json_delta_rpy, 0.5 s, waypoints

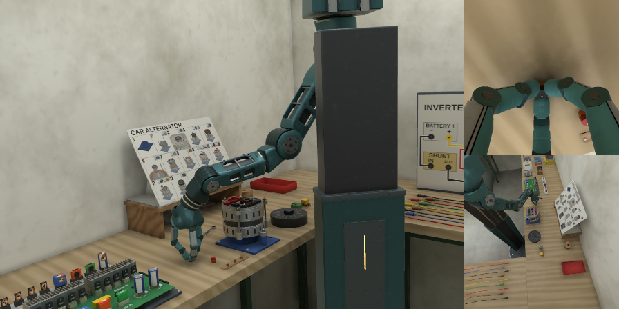R -62 493 22, 0 0 -100, -19 -98 0, 8, tips 0 -11 152, 11 6 152, -11 6 153. Base. Camera -1363 409 552, 98 -5 -18, -6 -100 -6

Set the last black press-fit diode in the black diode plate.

{"arm": {"position": {"x": -0.1, "y": 0.3, "z": 6.0}, "grip": 0.00, "thumb": {"thumb_x": 0.0, "thumb_y": 7.1, "thumb_z": -3.5}, "index": {"index_x": -9.0, "index_y": -5.0, "index_z": -5.0}, "middle": {"middle_x": 10.2, "middle_y": -6.1, "middle_z": -5.7}}}
